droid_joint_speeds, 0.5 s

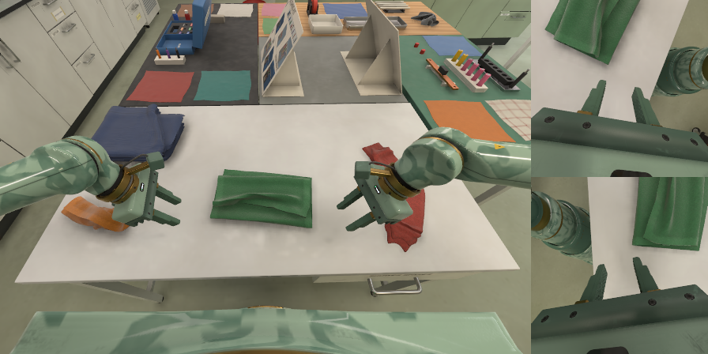R joints 85 65 -104 127 -107 65 -61, 330 -188 962, -8 42 -90, 98 19 0, 44. L joints 42 68 -55 131 99 -79 -3, 342 212 964, 7 -41 -91, -98 -18 0, 44. Torso joints 388. Base. Head 0 55. Camera 122 0 1414, 57 0 -82, 0 -100 0

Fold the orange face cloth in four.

[0.00, -0.01, 0.00, 0.00, 0.00, 0.00, 0.01, 0.60, 0.00, 0.01, 0.00, 0.00, 0.00, 0.01, -0.01, 0.60, 0.000, 0.000, 0.045, 0.000, 0.00, 0.00]
